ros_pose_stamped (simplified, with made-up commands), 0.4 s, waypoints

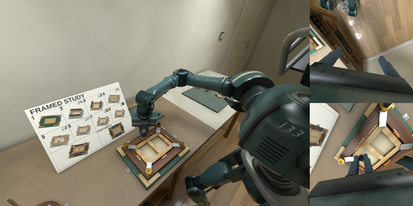R 491 -181 910, 0 -1 -100, -100 -6 0, 15. L 348 289 1056, 0 0 -100, 0 100 0, 110. Base. Camera 482 296 1432, -6 -82 -57, -100 3 6
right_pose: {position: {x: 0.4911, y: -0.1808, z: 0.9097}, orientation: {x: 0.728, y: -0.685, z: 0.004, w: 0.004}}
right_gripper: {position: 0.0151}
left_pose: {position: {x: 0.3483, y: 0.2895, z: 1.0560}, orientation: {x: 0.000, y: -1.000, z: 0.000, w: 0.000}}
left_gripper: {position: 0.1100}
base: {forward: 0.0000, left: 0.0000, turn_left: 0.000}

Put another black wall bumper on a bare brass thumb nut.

right_pose: {position: {x: 0.4755, y: -0.0721, z: 0.9094}, orientation: {x: 0.815, y: -0.579, z: 0.004, w: 0.005}}
right_gripper: {position: 0.0061}
left_pose: {position: {x: 0.3485, y: 0.2898, z: 1.0561}, orientation: {x: 0.000, y: -1.000, z: 0.000, w: 0.000}}
